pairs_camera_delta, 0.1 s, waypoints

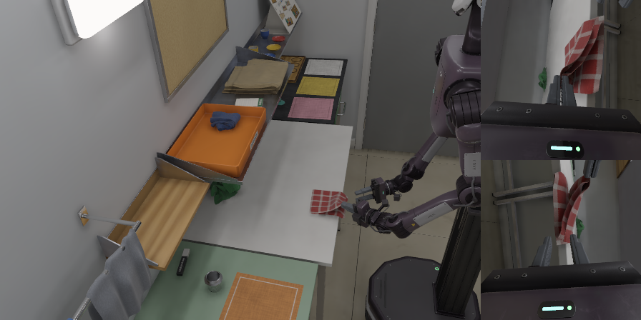R 534 164 1927, -96 28 3, -25 -80 -54, 31. L 442 193 1803, -58 -24 78, 33 80 50, 2. Base. Camera 1324, -8 -80 -59

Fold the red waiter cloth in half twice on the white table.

R: position x=+0 y=+0 z=+0 rotation rx=-0.2 ry=+0.1 rz=-0.1 | L: position x=-4 y=-6 z=-3 rotation rx=-0.3 ry=-0.3 rz=-1.2 grip=-2 | base forward=+1 left=+0 turn_left=+0.0
